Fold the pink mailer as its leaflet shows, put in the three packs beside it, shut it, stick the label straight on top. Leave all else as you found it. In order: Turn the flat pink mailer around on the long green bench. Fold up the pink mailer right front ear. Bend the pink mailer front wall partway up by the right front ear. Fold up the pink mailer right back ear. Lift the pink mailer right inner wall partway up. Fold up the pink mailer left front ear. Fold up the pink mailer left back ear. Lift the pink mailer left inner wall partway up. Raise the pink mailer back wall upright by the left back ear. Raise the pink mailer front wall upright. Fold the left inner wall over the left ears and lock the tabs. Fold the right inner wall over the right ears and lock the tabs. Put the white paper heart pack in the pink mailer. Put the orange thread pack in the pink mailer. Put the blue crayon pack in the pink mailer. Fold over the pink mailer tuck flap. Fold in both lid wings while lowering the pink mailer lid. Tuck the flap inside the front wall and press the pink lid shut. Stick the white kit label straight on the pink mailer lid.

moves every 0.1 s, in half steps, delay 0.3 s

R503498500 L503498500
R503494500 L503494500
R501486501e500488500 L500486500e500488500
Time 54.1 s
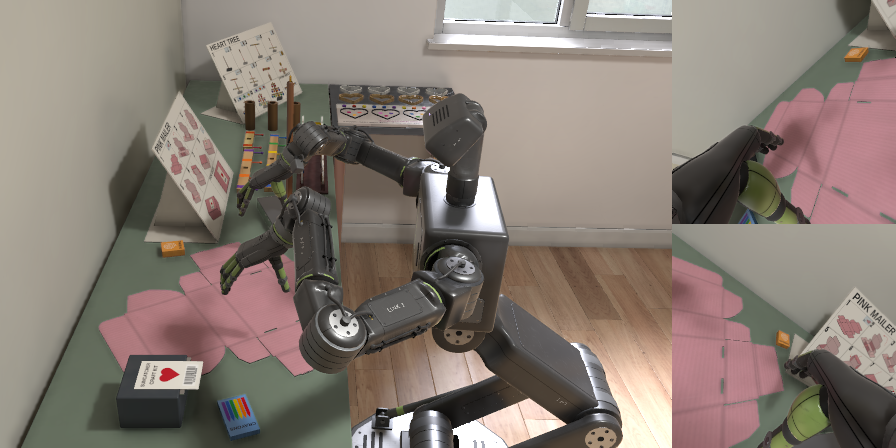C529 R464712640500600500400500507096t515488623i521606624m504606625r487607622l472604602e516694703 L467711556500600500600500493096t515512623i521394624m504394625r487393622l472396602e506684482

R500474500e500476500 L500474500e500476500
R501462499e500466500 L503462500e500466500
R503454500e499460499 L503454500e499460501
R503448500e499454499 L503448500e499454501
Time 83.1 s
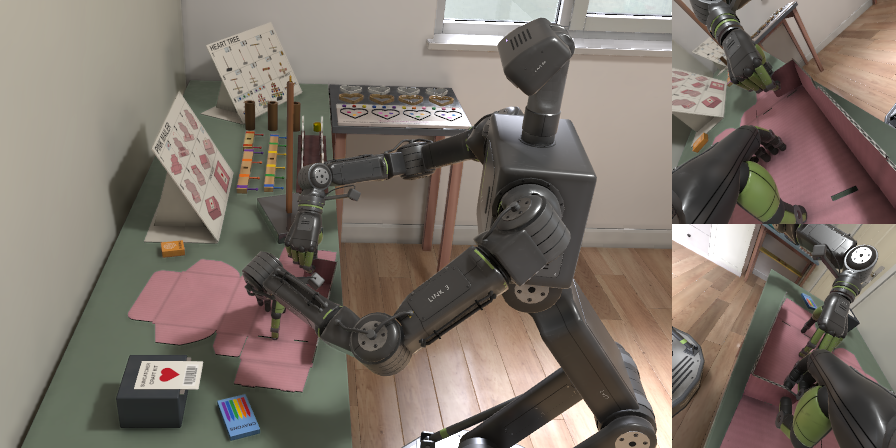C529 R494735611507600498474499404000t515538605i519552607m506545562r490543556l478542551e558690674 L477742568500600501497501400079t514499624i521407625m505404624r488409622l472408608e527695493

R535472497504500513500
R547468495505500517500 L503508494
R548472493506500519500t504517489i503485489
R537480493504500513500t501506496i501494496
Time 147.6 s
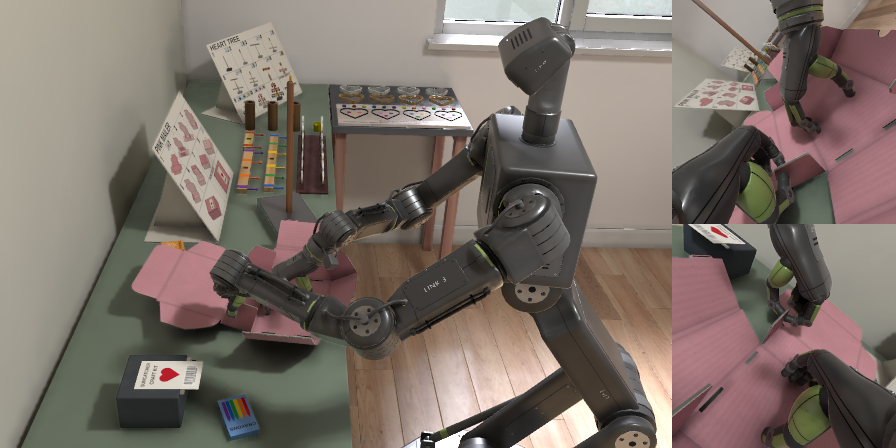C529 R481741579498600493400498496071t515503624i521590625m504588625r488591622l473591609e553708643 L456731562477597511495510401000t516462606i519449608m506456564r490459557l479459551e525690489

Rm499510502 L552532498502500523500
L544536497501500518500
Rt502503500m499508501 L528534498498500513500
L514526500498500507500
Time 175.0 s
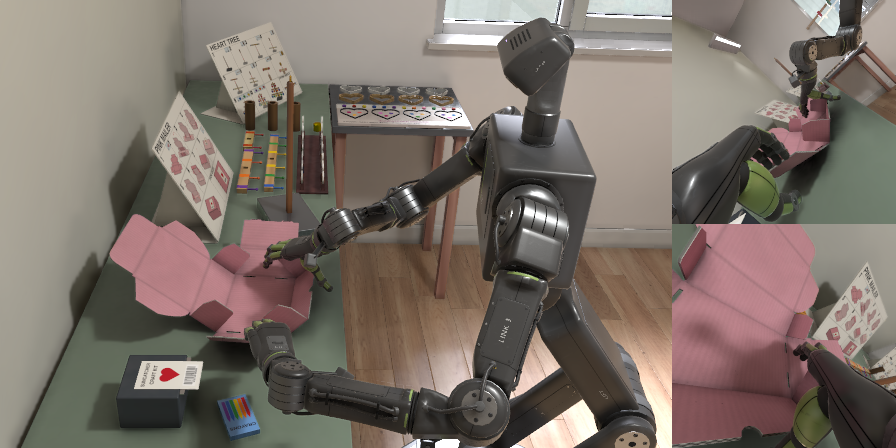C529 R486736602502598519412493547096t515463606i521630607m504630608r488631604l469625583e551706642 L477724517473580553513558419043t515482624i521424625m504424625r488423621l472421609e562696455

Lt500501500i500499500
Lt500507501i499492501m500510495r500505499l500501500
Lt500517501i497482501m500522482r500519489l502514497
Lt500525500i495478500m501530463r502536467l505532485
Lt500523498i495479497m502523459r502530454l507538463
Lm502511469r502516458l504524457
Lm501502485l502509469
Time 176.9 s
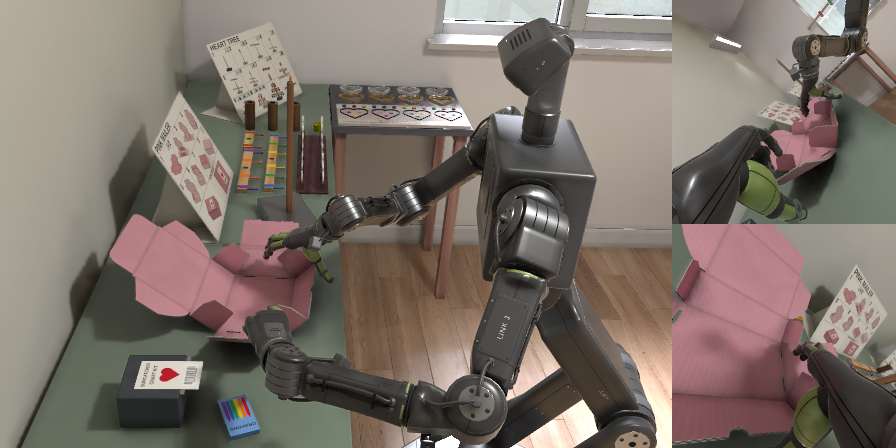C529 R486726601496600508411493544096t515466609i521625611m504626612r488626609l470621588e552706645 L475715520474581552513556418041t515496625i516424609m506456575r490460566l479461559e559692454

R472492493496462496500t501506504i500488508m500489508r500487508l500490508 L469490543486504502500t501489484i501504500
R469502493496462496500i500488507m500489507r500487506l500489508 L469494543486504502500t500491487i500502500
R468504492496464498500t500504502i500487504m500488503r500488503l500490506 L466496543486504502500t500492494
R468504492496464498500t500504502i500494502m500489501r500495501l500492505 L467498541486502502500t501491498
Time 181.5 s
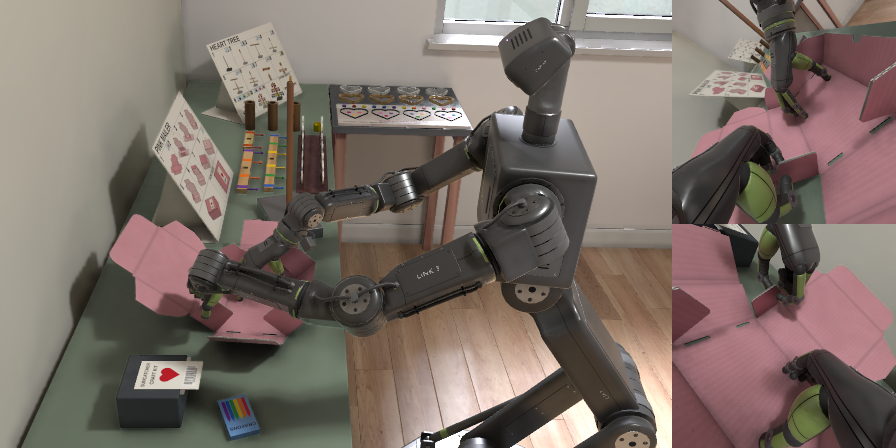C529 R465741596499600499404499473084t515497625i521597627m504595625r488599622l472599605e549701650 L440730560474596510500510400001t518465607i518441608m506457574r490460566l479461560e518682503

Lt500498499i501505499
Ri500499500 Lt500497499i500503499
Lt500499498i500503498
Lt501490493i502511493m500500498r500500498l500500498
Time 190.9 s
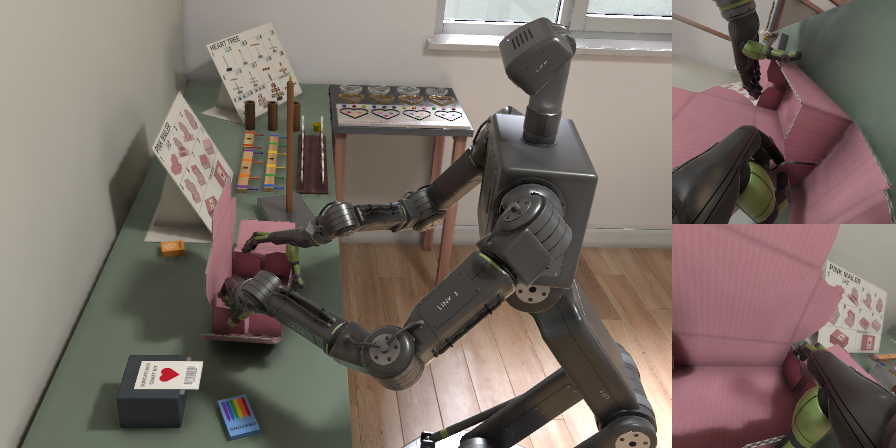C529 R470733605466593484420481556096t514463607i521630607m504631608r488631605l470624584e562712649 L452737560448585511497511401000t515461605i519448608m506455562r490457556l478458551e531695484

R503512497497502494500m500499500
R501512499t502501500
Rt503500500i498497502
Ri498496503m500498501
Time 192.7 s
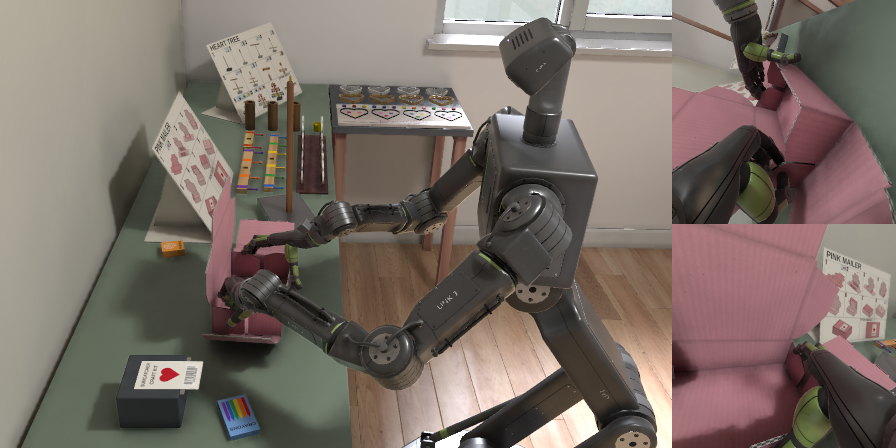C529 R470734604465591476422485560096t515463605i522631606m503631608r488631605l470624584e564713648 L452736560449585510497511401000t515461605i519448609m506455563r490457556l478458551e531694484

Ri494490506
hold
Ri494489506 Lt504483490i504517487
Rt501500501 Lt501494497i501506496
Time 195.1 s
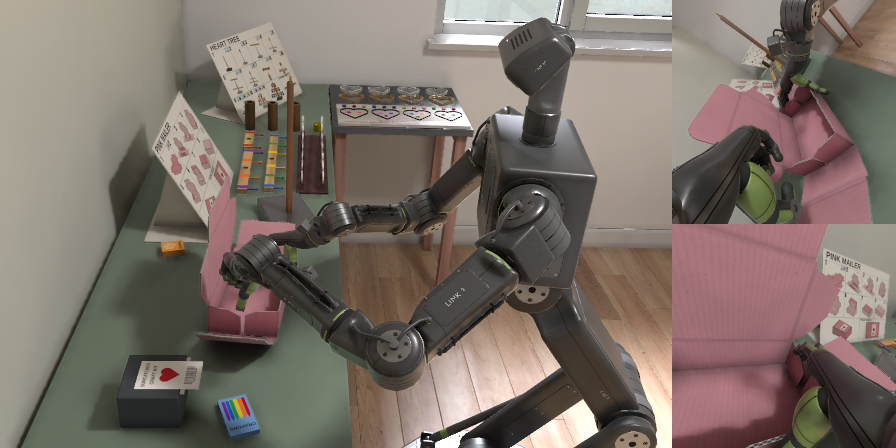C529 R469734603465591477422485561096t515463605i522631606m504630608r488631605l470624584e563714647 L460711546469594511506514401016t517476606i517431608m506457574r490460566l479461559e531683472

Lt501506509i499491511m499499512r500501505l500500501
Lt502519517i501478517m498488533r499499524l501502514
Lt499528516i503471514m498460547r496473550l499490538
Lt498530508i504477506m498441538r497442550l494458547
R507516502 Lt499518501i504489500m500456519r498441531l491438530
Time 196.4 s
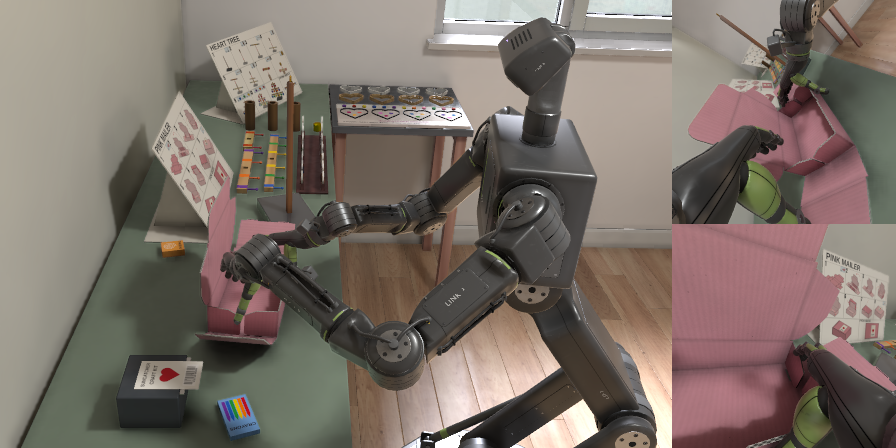C529 R469733603464591477422485561096t515463605i521630607m504630608r488631605l470624584e563713647 L460711546469594511506514401096t515512623i521394624m504394625r488393622l472398603e531683472

Ri494485508 L503500453516492499500t500487500i500512500m500512500r500511500l500509503
L503500448518492499500t500492500i500513500m500512500r500511500l500510502
Rt501500500 L503498448518492499500t500492500m500512500r500512500l500511501
L502498449518492499500t500495500m500505500r500511500l500505500
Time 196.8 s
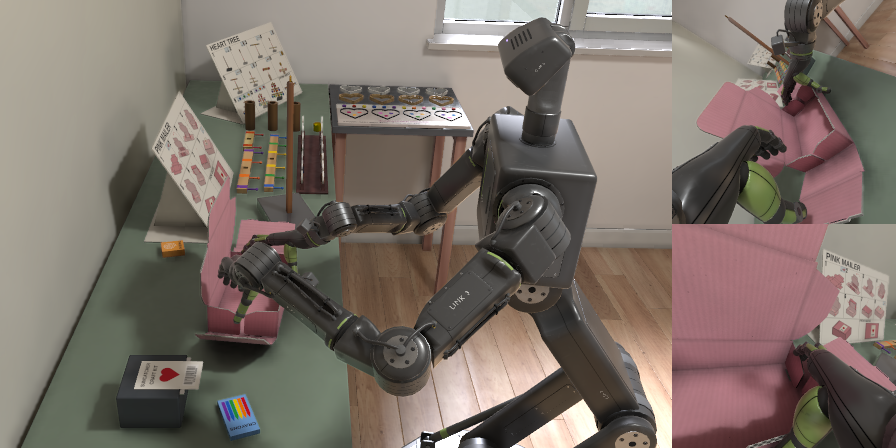C529 R469733603465591477422485561096t515463605i521630607m504630608r488631605l470624584e563713647 L460711540469593516510520403069t515494624i521411625m504408625r488407622l472406607e536684467

L502500449518492499500t500497500i500502500m500505500r500505500l500504500
L502504452518492499500t500502500i501500500m500501500r500504500l500504500e532504476
Rt500501500 L502508455518492499500t500494500i500505500m500503500l500503500
L501514460518490499500t500499500i500501500
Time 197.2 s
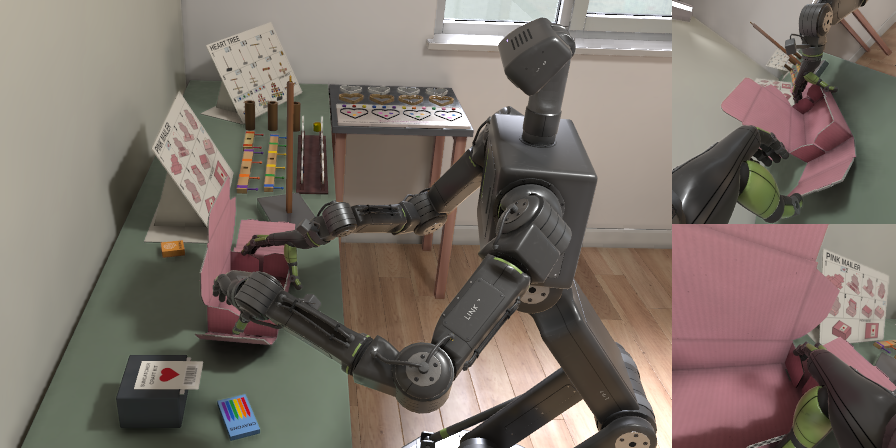C529 R469734603465591477422485561096t515463605i521630607m504631608r488631605l470624584e563713647 L460711529468591527516534407048t515484624i521423625m504420625r488421622l472418609e543686460

Rm503499499 L503520468518490499500t500491499i499505500m500503500
L501530475517492498500t500501500i500498500m500501500
L501540483517492498500
Rm503499500 L500538492516494499500
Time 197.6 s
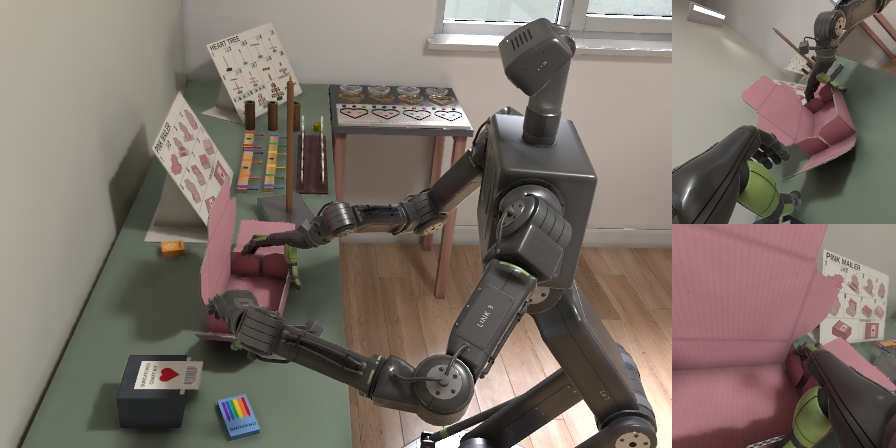C529 R469734603465591477422485561096t515463605i521630607m504631608r488631605l470624584e563714647 L460714519466586538522546414042t515482624i521426625m504423625r488423622l472421609e550689457

Rm503499501 L502530496511496500500
Ri494484509 L501516499506496500500
Rt500499500m502499501
L500498503
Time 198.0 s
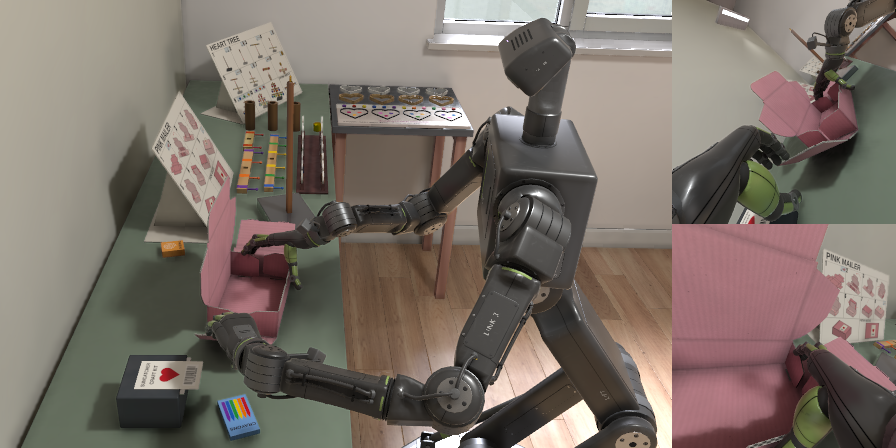C529 R469734603465591477422485561096t515463605i521630607m504631607r488631605l470624584e563714647 L460721516465581546527556422043t515482624i521424625m504424625r488423622l472421609e553695460

hold
Rt499500500
Rt500500499
Ri495484508m502499501
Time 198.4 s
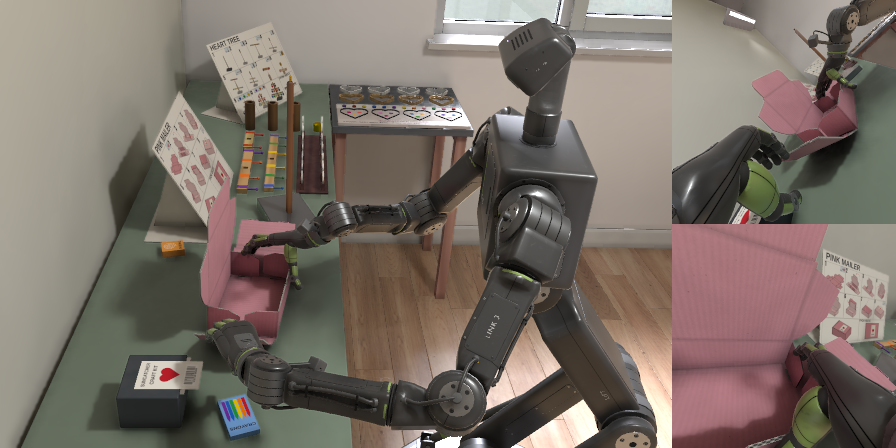C529 R469733603464591477422485561096t515463605i521630607m504631608r488631605l470624584e563714647 L460723515464581547528557423043t515482624i521424625m504424625r488423622l472421609e554696460

Rt499501499 L498496504
Rt499501499
hold
Ri494484507
Rt501500499
Rt502499499 L501506504
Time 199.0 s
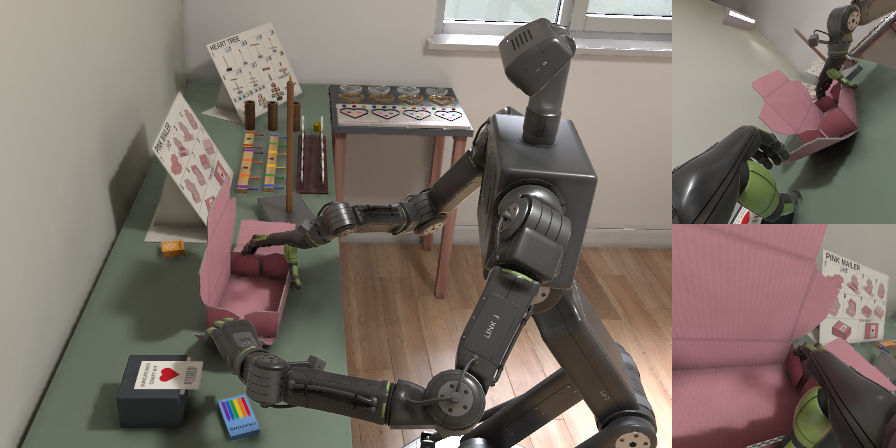C529 R469733603464591477422485561096t513464605i521630607m504630608r488631605l470624584e563714647 L460723516464581547528557423043t515482624i521424625m504424625r488423622l472421609e553695460

Ri495485507 L500524506500502500500
Rt502499499m501498500 L498540515
Rt502500499i495486507 L497546532500502500500
L500538547500502500500
Ri495487507 L499512561500506500500e484508521
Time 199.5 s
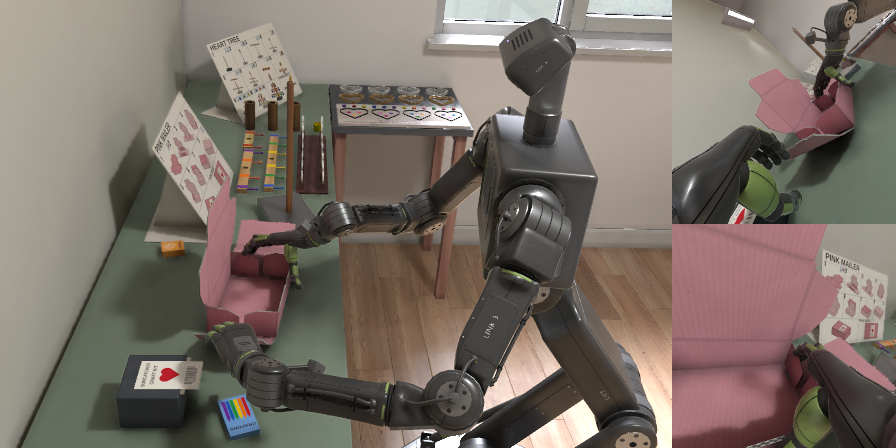C529 R469733603464591477422485561096t514463605i521628607m505630608r488631605l470624584e563714647 L460728517465581547528557423043t515482624i521424625m504424625r488423622l472421609e553698462

Rm501499501 L498484568500510500500
L494464566500514500500
Rt502499499i495488507m501499501 L491460563500518500500
L489464562500520500500
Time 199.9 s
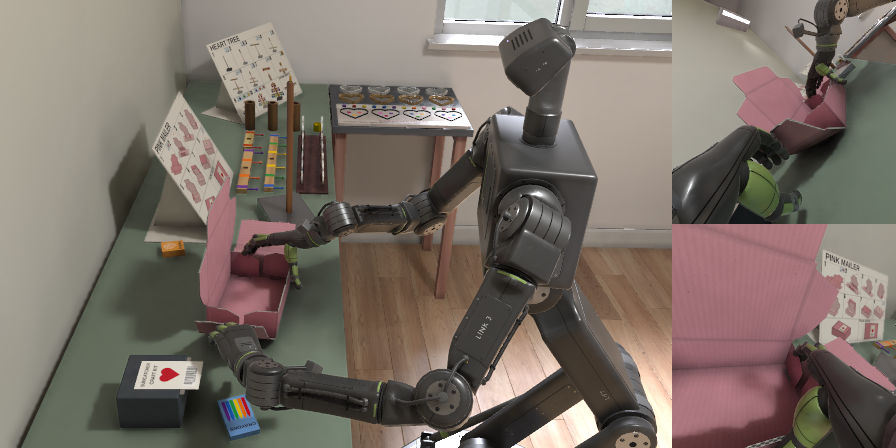C529 R469733603464591477422485561096t514463605i521629607m504630608r488631605l470624584e563714647 L459730531468581550523558422043t515482624i521424625m504424625r488423622l472421609e549700468

L489472565500520500500
L491480566499520501500i500499500
L491484566501518501500
Rt500500499 L494492563506514500500
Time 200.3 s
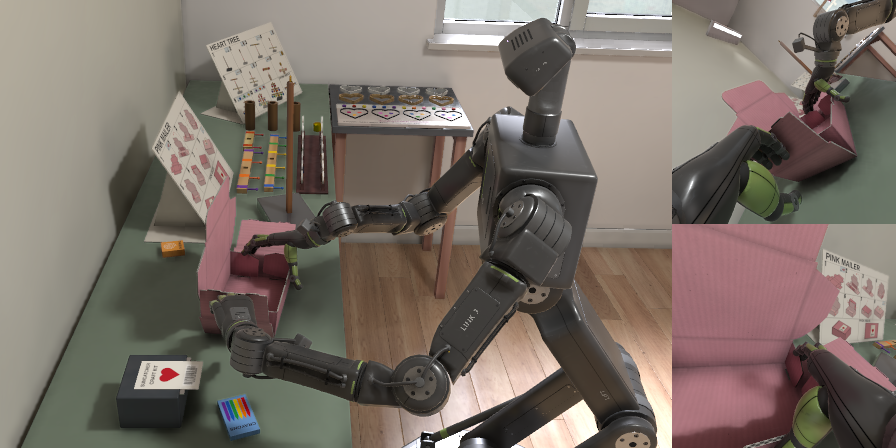C529 R469733603464591477422485561096t516463605i521629607m504631608r488631605l470624584e563714647 L457724543474581553513558419043t515482624i521425625m504424625r488423622l472421609e540698475

Rm500498501 L495498559508510500500
R506516500t500500499 L497506552508508500500i500495501
L497510541500508500500t500502500i500493501m500498500r500498500l500499500
Ri499498501 L498510527483506499500i501493501
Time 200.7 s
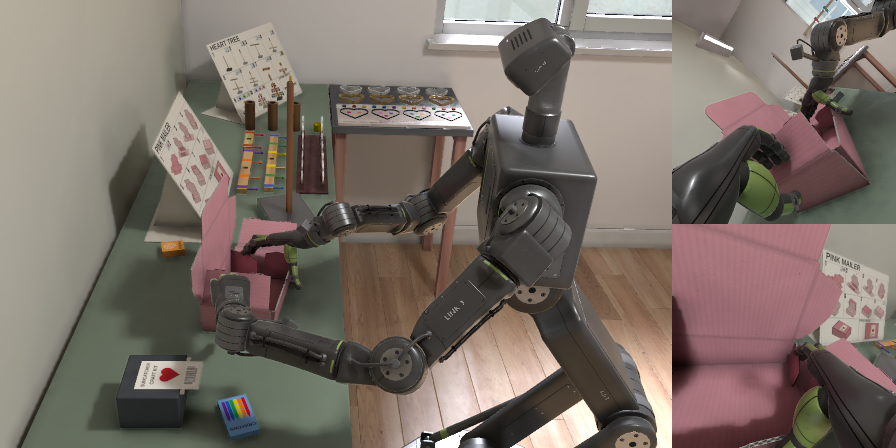C529 R469734604465591477422485561096t515463605i520630607m505630609r488631605l470624584e563714647 L456723556480579559504560420042t515482624i521427625m504424625r488423622l472421609e533698485

Rt502499499i500503499 L499510520469506499500t500503500i501491500m500497500r500497500l500497500e473468503
Ri500505498 L501510516463506499500i501492500
Ri501507497 L500512511462504497500i501494500
Rt502499499i501507496m502498501 L500516511462502497500
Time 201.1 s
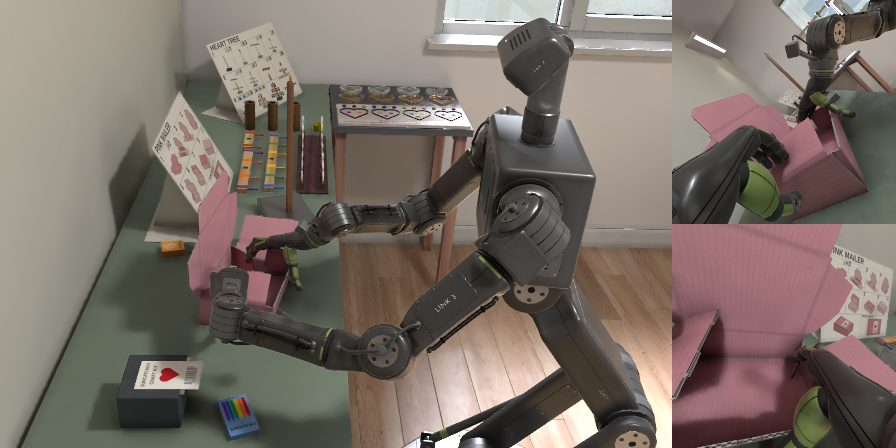C529 R470735604467591476422488561096t514463605i518619614m503631608r488631605l470624584e563714647 L455725562484584552500553415047t515484624i521421625m504422625r488421622l472420609e528695490

Ri501507495m502497501 L498520510462502497500t500498500i500500501r500501500l500501500
Ri501505496 L498526510462504497500t500492499i499505500m500502501
Ri501505496 L497532506465502497500t500488499i499508500m500502501r500504500l500504500
Rm502497502 L497534500472500496500t500493499i500505499m500502501
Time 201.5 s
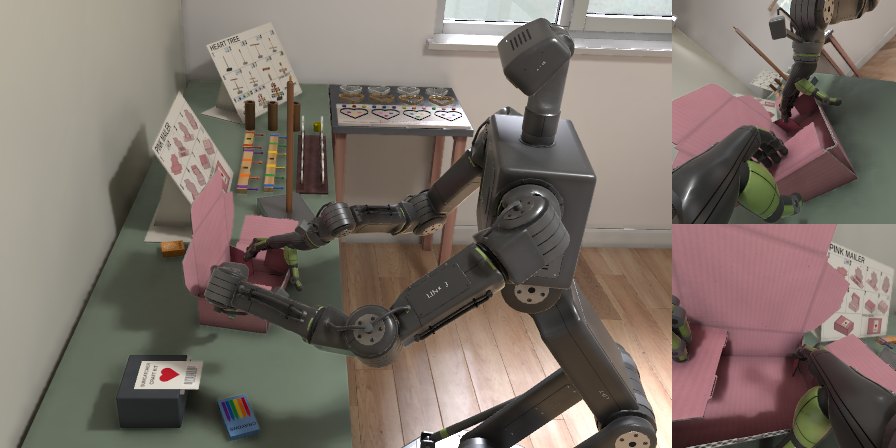C529 R470736603468591476422489561096t515463605i520626610m503631608r488631605l470624584e563714647 L454727564486595528498528404051t515485624i522416626m504421624r488420622l472418609e523687492

Ri499503498 L496538490478500494500t500498500
Rt500500501 L498546486480502494500i500501500
Rt499501501i498501499 L498548483483500494500
Rt499501501m502497502 L501544483487500495500r500501500
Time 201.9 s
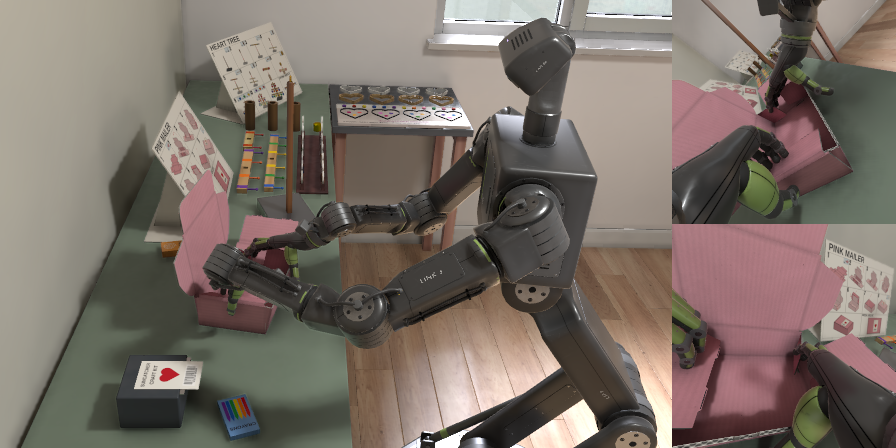C529 R470735604468591476422489561096t516463605i522631606m504631608r488631605l470624584e563714647 L453730565488599510496510401041t515476624i521421625m504420624r488424622l472422609e519683498

Ri497500499 L502546482490500495500
L502546482492502494500r500501500
L501550480489502494500
L501552477486502494500
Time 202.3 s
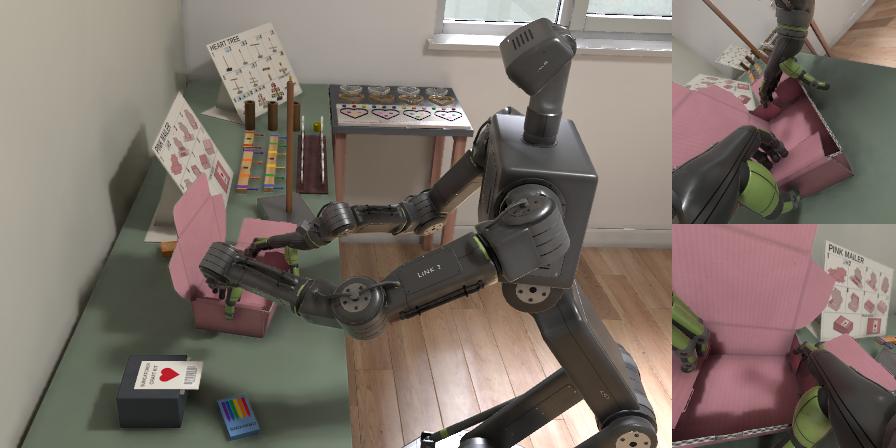C529 R470735604468591476422488561096t515463606i523631606m504631608r488631605l470624584e563714647 L453731564489599509495508400044t515479624i521420625m504419624r488423622l472422609e518682500

Ri496500500 L501552477486502494500r500501500
L499554476485502492500r500501500
L501556475
L502552476483502494500r500501500
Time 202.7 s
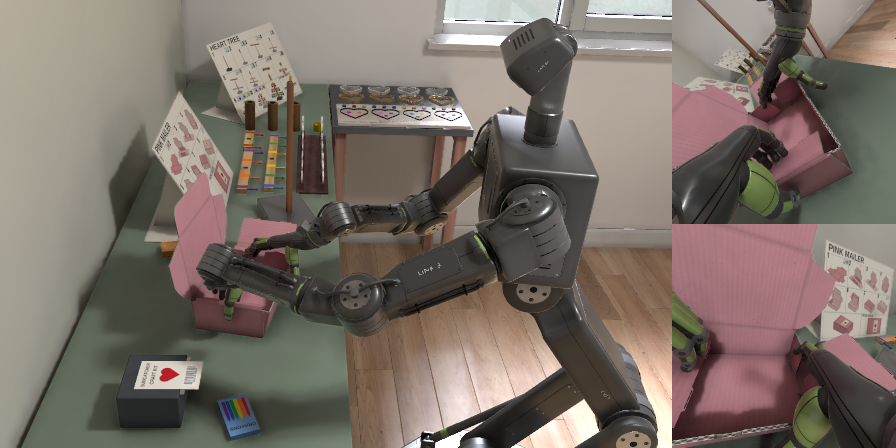C529 R471735604468591476422489561096t515463606i522630606m504631608r488631605l470624584e563714647 L452732564490599509492509401045t515478624i521419625m504418623r488423621l472422609e517681502

Ri495501499m502496502 L504550477r500501500
L503550480486502494500r500501500
hold
Ri495502498
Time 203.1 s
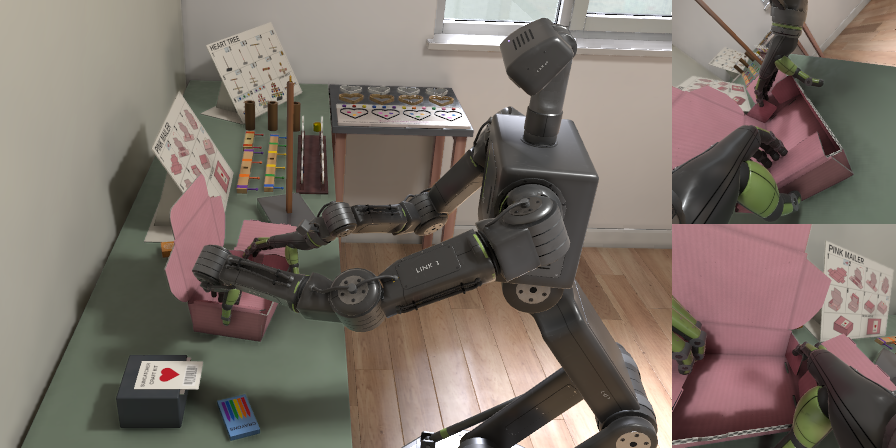C529 R470735604467591476422488561096t515463606i522629607m504631608r488631605l470624584e563714647 L452733562491599507490506401051t514482624i520417625m503415625r487421621l472422609e516680504

hold
Ri494502498
hold
hold
Ri494502498
Rm503495503
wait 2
R497494500i494503498e496494507 L503544483
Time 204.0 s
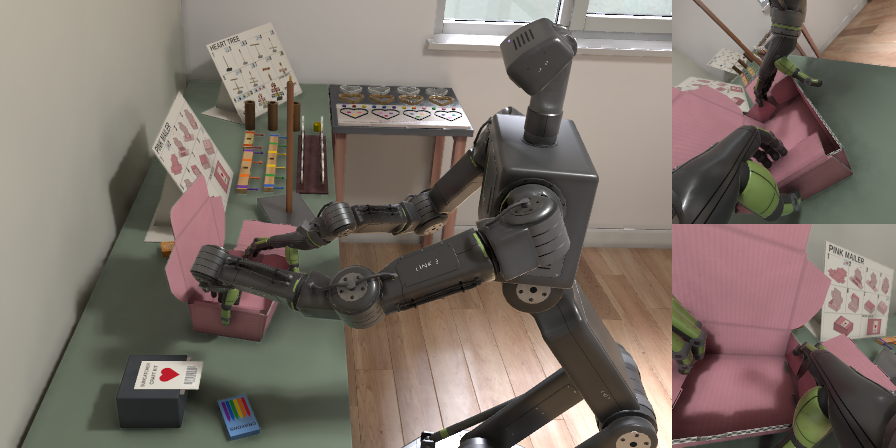C529 R471735604468591476421488561096t515463606i522629607m503631608r488631605l470624584e563714647 L452733562492599507489506401051t515482624i520417625m503415625r487421621l472422609e516680505

R497484503499500499500 L505540485489500497500
R493470507497494500500i494503497m503495502 L503532489490500498500
R491462511494488500500i494504496m504495502 L503524492493498498500
R481462515493482501500i495506495 L503520494494498497500
R475470518493478501500i496507494m505498500 L504516496496500498500
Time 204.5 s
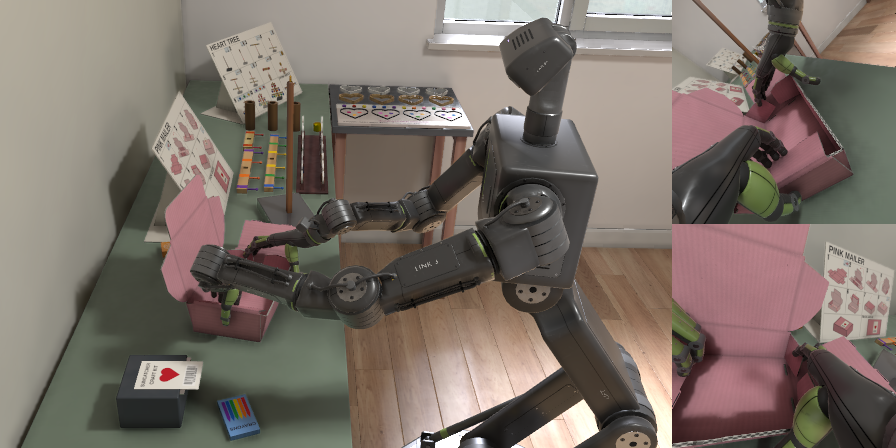C529 R470733604469592474420490559096t515463606i520627609m502629609r488631605l470624584e562712649 L452733562492599507489506401051t515483624i520417625m504415625r488421621l472422609e516680505

R478486515494480500500i501502498m501502499
R483494511494486500500i503499501m499503499
R491498505497492500500i503498502m499503499
hold
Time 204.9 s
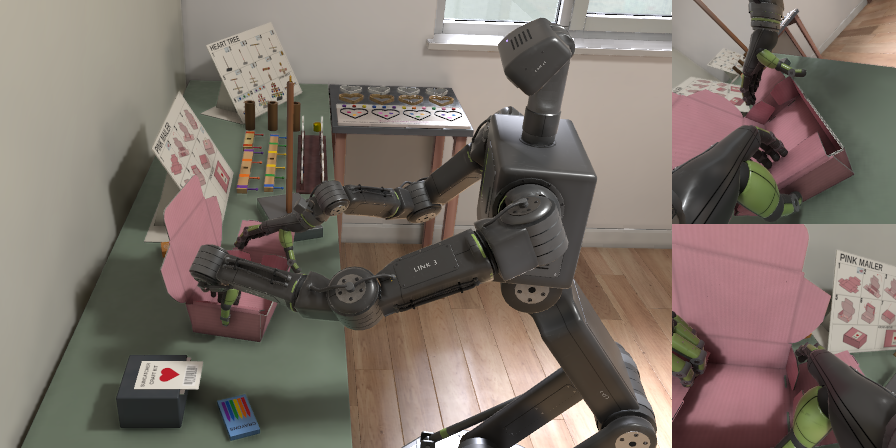C529 R466727607474590465412493548096t515463606i517632605m505627609r488631605l470624584e560708655 L452733563492599507489506401051t515484624i520418625m503416625r488422621l472422609e516680504

Ri501499501
hold
hold
hold
hold
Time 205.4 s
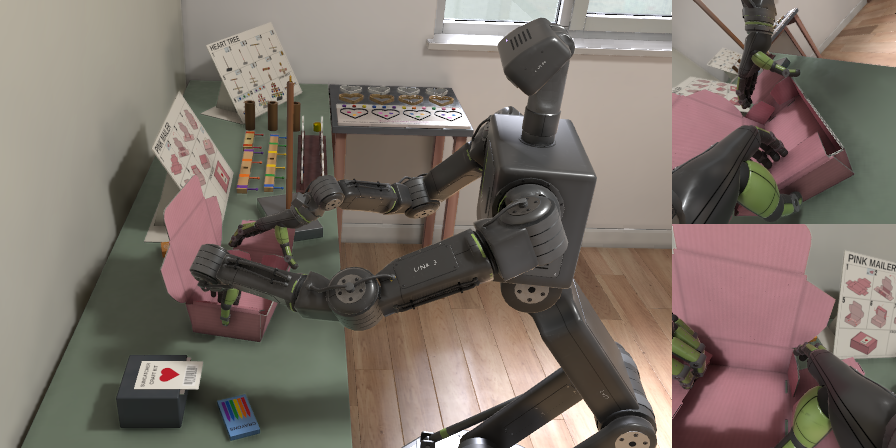C529 R465727608475590463411494545096t515463606i521630607m504630609r488631605l470624584e560707656 L452733563492599507489506401051t515484624i520418625m503416625r488422621l472422609e516680504

R504498499
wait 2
R500500500
hold
R500502500
R497504500
R497508500
R499512501
